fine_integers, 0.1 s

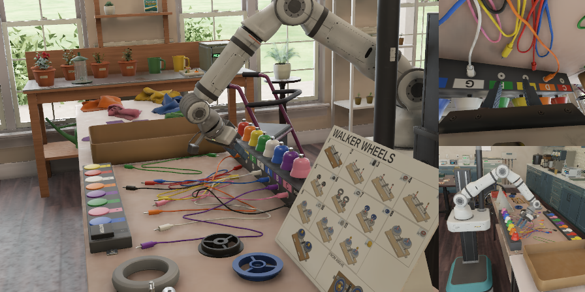R 223 452 872, 31 -61 -73, 90 44 1, 41. Base. Camera -1252 827 1302, 95 -20 -26, -22 -97 -4
22336,45249,87221,13037,20726,-5067,4052,0,0,0

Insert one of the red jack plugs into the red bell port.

26862,45627,87080,11638,21149,-4778,4052,-15,0,-1
